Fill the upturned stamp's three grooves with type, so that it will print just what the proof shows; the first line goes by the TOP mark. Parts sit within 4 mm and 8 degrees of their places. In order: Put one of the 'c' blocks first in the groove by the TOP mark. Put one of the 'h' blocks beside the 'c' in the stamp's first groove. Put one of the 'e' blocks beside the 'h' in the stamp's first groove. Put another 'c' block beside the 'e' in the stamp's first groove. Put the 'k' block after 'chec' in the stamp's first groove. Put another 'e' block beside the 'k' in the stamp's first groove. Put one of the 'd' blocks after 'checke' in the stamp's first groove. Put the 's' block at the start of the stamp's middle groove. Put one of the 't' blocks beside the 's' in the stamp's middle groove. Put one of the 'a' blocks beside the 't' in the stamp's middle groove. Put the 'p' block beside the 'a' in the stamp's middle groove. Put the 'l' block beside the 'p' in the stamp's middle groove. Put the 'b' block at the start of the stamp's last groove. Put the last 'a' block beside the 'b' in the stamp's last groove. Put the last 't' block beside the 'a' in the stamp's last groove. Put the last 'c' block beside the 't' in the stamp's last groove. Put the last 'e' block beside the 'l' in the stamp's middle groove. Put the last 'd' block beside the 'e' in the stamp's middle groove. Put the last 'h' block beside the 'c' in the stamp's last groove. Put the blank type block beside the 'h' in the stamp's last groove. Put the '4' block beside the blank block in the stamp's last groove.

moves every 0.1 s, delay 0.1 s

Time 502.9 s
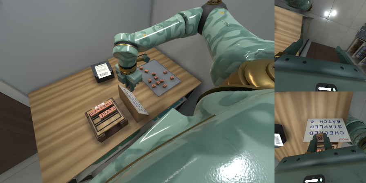C556 R486606320500600501571500430021e556539345 L367557204500600500424500435110e408490145 E460556

R473501446499510500500
R476506453499509500500
R481512462499507500500
R487516476499505501500
R494517487
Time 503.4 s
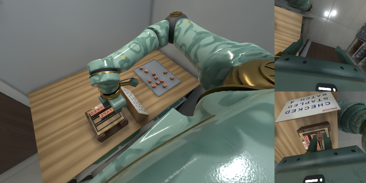C556 R474609296501600500560500420021e530547344 L367557204500600500424500435110e408490145 E460556

R498512495
R499505498500500500500
hold
hold
hold
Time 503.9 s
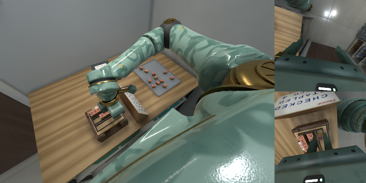C556 R473613293500600500559500419021e526551343 L367557204500600500424500435110e408490145 E460556

R501501501
R501503502
R501507502
R501510501
R502510500
R501508500e500501500
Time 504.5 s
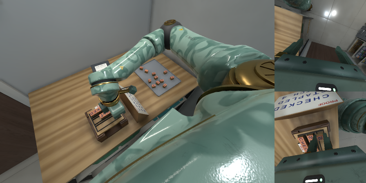C556 R473616294500600500559500419021e527552343 L367557204500600500424500435110e408490145 E460556

R501507500
R502507501
R502510501
R502513501
hold
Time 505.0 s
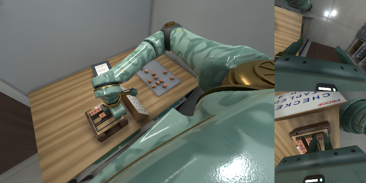C556 R474620295500600500559500419021e527554343 L367557204500600500424500435110e408490146 E460556

R502512501
hold
hold
R501505501
R501500501500500499510
R501499501500500499505
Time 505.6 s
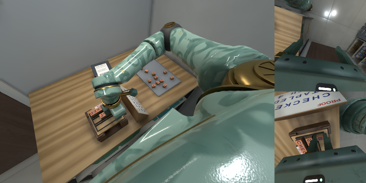C556 R473620295500600500559500419021e527554343 L367557204500600500424500435110e408490146 E460556

hold
hold
hold
hold
R500493500
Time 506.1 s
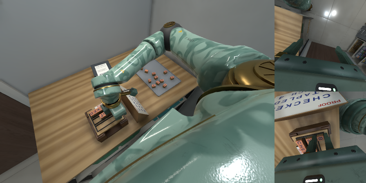C556 R474620295500600500559500419026e527553343 L367557204500600500424500435110e408490145 E460556

R501486500
R504476505500498500500
R509471512500495500505
R518479527500488500500
R527492541500481500500
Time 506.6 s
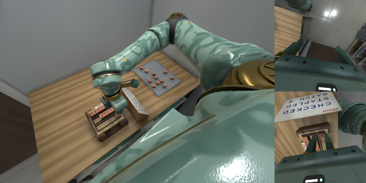C556 R476609298500600500563500423031e530547344 L367557204500600500424500435110e408490145 E460556

R533499551500478500500
R536500555500476500500
R536500555500475500500e557485492
R536501556500475500500e552487489
R536507556501475500500e545494487
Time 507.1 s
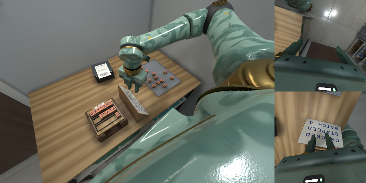C556 R493609326500600499589500455031e560540345 L367557204500600500424500435110e408490145 E460556

R536514555501476500500e537500487
R536517555501476500500e529500488
R536519555501475500500
R536520556501475499500
R535522555501476499500
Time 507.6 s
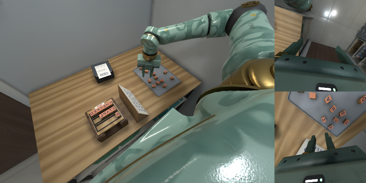C556 R512617355499600499600501498031e579538338 L367557204500600500424500435110e408490145 E460556

R530522548501479500500
R524523538501483500500
R516524524501489499500
R508525513501494499500
R502517505
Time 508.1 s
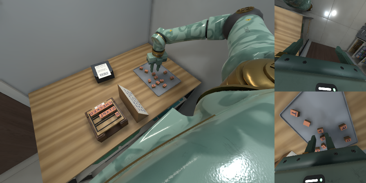C556 R525629375500600499596500528031e579541338 L367557204500600500424500435110e408490145 E460556

hold
hold
R500500499
hold
hold
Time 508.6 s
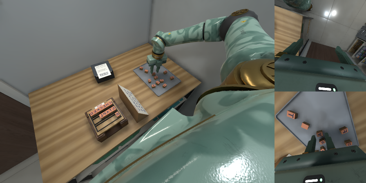C556 R525632376500600500596500529031e578543339 L367557204500600500424500435110e408490145 E460556

R500502498
R499504497
R499506497
R500507499
R500508500
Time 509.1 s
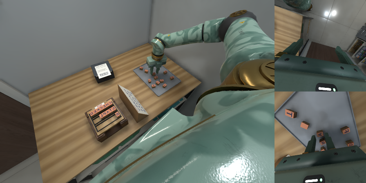C556 R525634375500600500596500529031e577544339 L367557204500600500424500435110e408490145 E460556

R500508500
R500507500
R500504500
hold
hold
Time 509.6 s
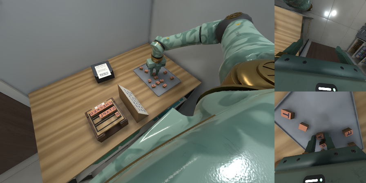C556 R525637375500600500596500529031e576545339 L367557204500600500424500435110e408490145 E460556

R501500499500500500469
hold
hold
R500500500
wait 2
R500492500
R500484499
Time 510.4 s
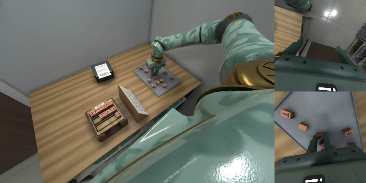C556 R525637375500600500596500529021e576545339 L367557204500600500424500435110e408490145 E460556

R497476495500502500500
R492472488500505500500e508487497
R483470475500511500500
R474471462500516500500
R468472453499520500500
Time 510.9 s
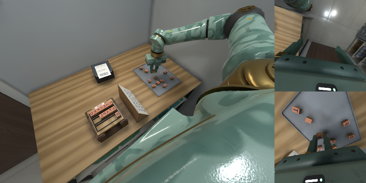C556 R521625370500600500598500521021e580540338 L367557204500600500424500435110e408490145 E460556

R466473450499521500500
R466475449499522500500
R466476449499522500500e478493510
R466477449499521500500
R465480449499521500500
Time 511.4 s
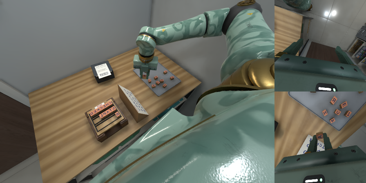C556 R504611344500600501599500483021e575537340 L367557204500600500424500435110e408490145 E460556

R465488449499521500500
R466496449499522500500
R466500449499522500500
R466501449499521500500
R465500449500521500500
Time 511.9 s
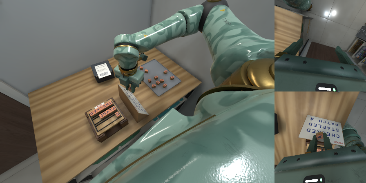C556 R487606318501600501585500447021e552538346 L367556204499600500424500435110e408490145 E460556

R467501450500521501500
R471506456499518501500e449514491
R477511465499515501500
R485516478499510500500
R493517489499505500500
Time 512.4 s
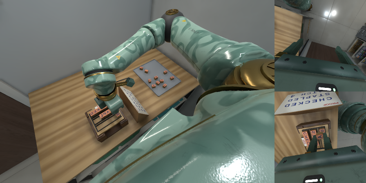C556 R471608294500600500562500422021e524546343 L367557204499600500424500435110e408490146 E460556

R497512496
hold
hold
R501500500
hold
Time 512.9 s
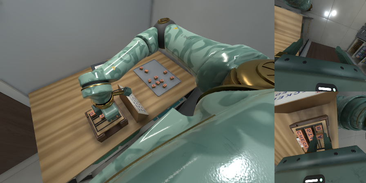C556 R469613291500600500559500419021e521550342 L367557204500600500424500435110e408490146 E460556

hold
R500501500
R501503500
R502507500
R502509501
R502509501
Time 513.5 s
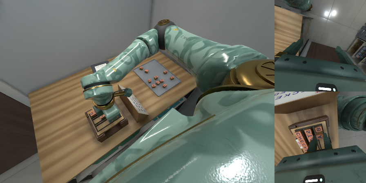C556 R469616291500600500559499419021e521551342 L367557204500600500424500435110e408490145 E460556

R502508501
R501508501
R501509501
R502511500
R502513501501500500500
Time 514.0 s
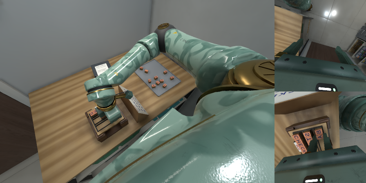C556 R469620292500600499559500419021e522554342 L367557204500600500424500435110e408490146 E460556

R502512501
hold
hold
hold
R501506500
R500501500500500499510
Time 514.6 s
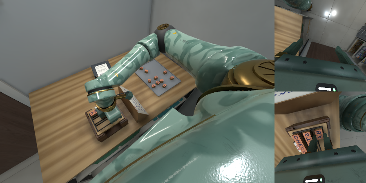C556 R469620292499600500559501419021e522554342 L366557204500600500424500435110e407490146 E460556

R500499500500500499505
hold
hold
hold
hold
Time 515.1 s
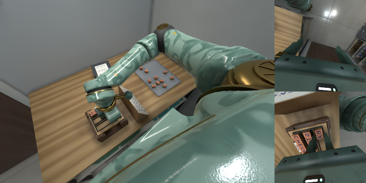C556 R469620291500600500559500419026e521554341 L367557204500600500424500435110e408490145 E460556

hold
R501493499
R501487500
R502482506500499500500
R505481514499498500505
R511482529500495500500
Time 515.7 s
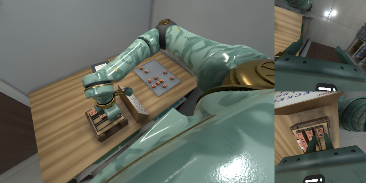C556 R470614293500600500559500420028e522551342 L367557204500600500424500435110e408490146 E460556

R516484545500492500500
R519490555500490500500
R521496559500490500500
R521500559500490500500e543487501
R521500559500489500500e539488499
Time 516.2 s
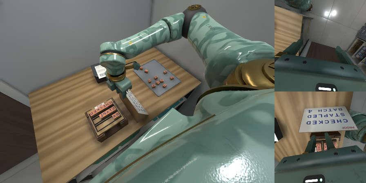C556 R479609319500600500571500430031e543543346 L367557204500600500424500435110e408490145 E460556

R521500560501489500500e533491497
R521501559501490500500e527494496
R521507559501490500500e522498496
R522514560501489500500e515502497
R521518560501489500500e506504499
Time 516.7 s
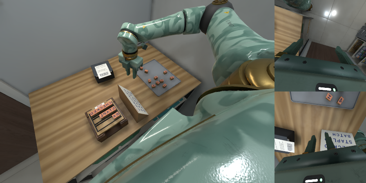C556 R489611351500600499583500445031e560539345 L366557204500600500424500435110e407490146 E460556

R521519560501489500500
R521520559501490500500
R520521557501490500500
R517523550501491499500
R514524541501493499500
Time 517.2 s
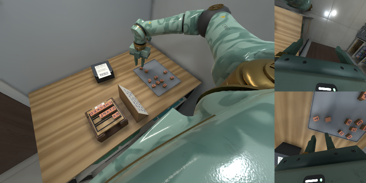C556 R500621381500600499592500461031e560542345 L367557204500600500424500435110e408490145 E460556

R509525526501495500500
R504524513
R501516505501499500500
R499507501
hold
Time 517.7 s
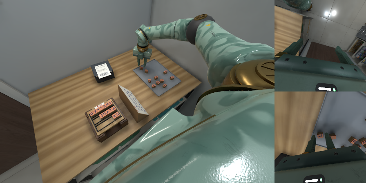C556 R504632391500600499594500467031e553549345 L367557204500600500424500435110e408490145 E460556

hold
hold
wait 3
R499503499
R499507498500499500500
R499510498
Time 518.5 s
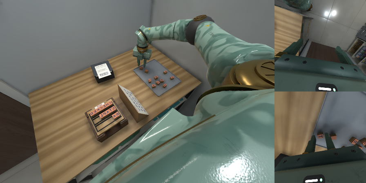C556 R503633391500600500594500467031e552549345 L367557204500600500424500435110e408490145 E460556

R500510499
R500508500
R500505500
R500503500
hold
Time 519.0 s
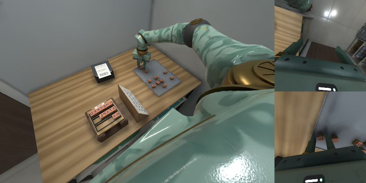C556 R503637391500600500595500468031e551552345 L367557204500600500424500435110e408490145 E460556

hold
R501499500500500500469
hold
hold
hold
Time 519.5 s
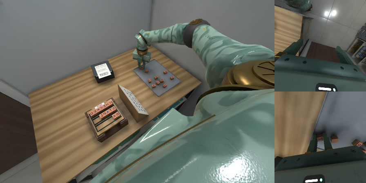C556 R503637391500600500595500468021e551552345 L367557204500600500424500435110e408490145 E460556

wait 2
R500492499
R500484498
R498475494500496500500
R495471487500491500500
R490470472500481500500
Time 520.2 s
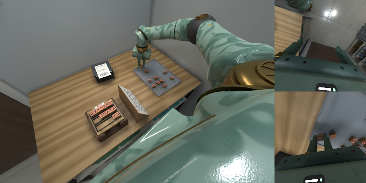C556 R503630389500600500596500471021e553548345 L367557204500600500424500435110e408490145 E460556

R485471458499471500500
R481472449499465500500
R480474446499462500500
R479476445499461500500e501483500
R479477445499461500500e495483501
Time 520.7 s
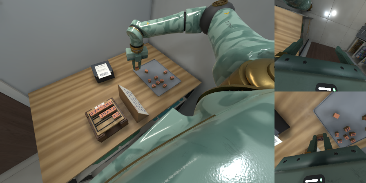C556 R494615366500600501596500528021e561539344 L367557204500600500424500435110e408490145 E460556

R479477444499461500500
R479480444499460500500
R479487444499461500500
R480495444499461500500
R480499445499461500500
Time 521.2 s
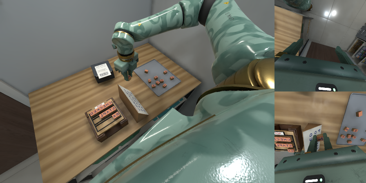C556 R484606337500600501555500583021e555532345 L367557204500600500424500435110e408490145 E460556

R479500445499461500500
R479500444499461500500
R479501444499460500500e452494496
R480503445499461500500
R480506446499462500500
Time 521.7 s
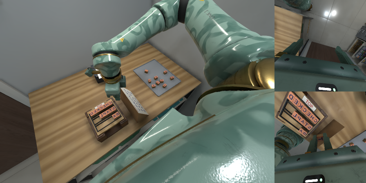C556 R473607309500600500486500599021e535530345 L367557204499600500424500435110e408490145 E460556

R483509453499468501500
R486510463499474501500
R491512476500483501500
R495512487500491500500
R498508495
